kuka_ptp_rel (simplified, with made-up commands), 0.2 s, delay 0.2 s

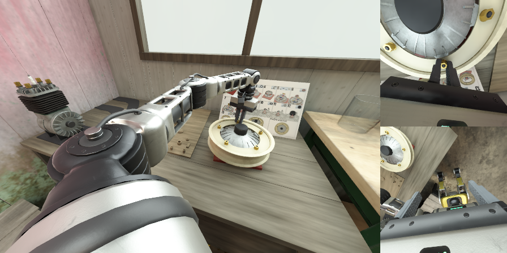R joints 163 -9 -133 54 -7 108 -135, 340 25 488, 0 0 -100, 0 -100 0, 110. L joints 89 42 -86 42 87 -92 -164, 574 423 113, 0 0 -100, -27 96 0, 13. Torso joints 361. Base. Head 60 35. Camera 85 76 452, 42 71 -57, 86 -51 0

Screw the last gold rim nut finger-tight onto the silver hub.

L: PTP_REL {A1 0.00, A2 -0.01, A3 0.00, A4 0.00, A5 -0.01, A6 0.01, A7 -0.07}
L: GRIP(28.0)
